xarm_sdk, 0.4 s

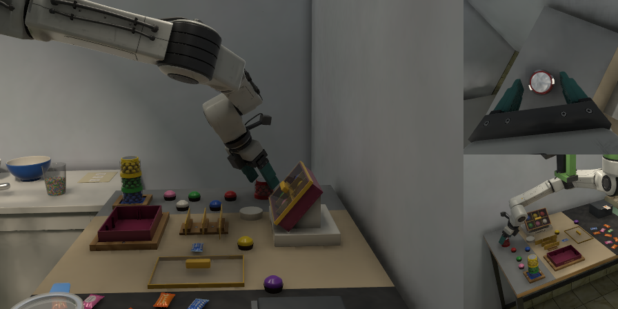R 831 364 48, 44 32 -84, 59 -81 0, 74. Base. Camera 763 -892 403, -1 97 -22, 100 0 -3
arm.set_servo_cartesian([830.6, 363.6, 48.2, 179.8, -32.9, 35.9])
arm.set_gripper_position(673)
base.move(0.0, 0.0, 0.0)

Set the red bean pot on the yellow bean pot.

arm.set_servo_cartesian([838.4, 368.2, 31.2, 179.8, -33.0, 35.9])
